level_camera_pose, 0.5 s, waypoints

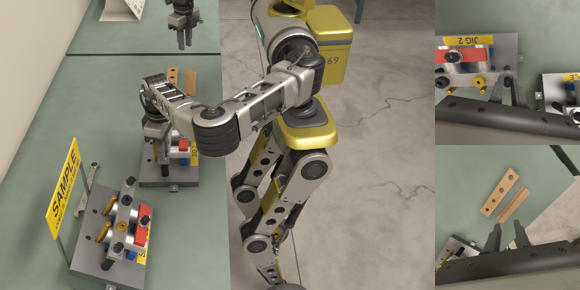R -112 752 1426, 0 100 0, 60 0 80, 28. L -148 815 929, 0 100 0, -25 0 -97, 16. Base. Camera 924, 0 65 76, 100 0 0
R472688606500600500560500580028 L463704482500600500475500403016 B500500500

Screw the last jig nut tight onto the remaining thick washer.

L463704482500600500402500481000
